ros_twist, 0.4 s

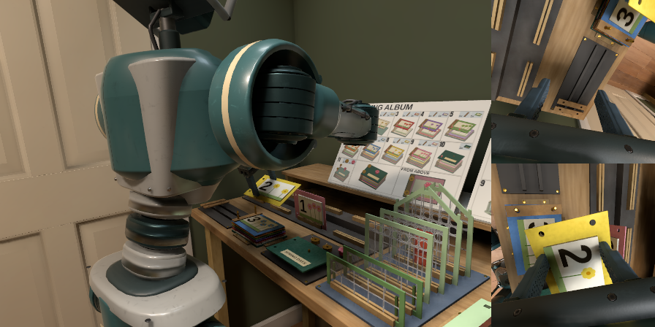R 379 119 150, 39 6 -92, 92 -5 38, 71. L 482 276 187, -17 1 -99, -99 4 17, 65. Base. Camera -300 -516 409, 68 71 -20, 71 -70 -7

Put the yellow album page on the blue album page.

right_twist: {linear: {x: -0.058, y: 0.014, z: -0.060}, angular: {x: -0.03, y: 0.76, z: -0.38}}
right_gripper: {position: 0.061}
left_twist: {linear: {x: -0.060, y: 0.164, z: -0.144}, angular: {x: -0.02, y: -0.18, z: -0.23}}
left_gripper: {position: 0.110}
cmd_vel: {linear: {x: 0.000, y: 0.000}, angular: {z: 0.000}}
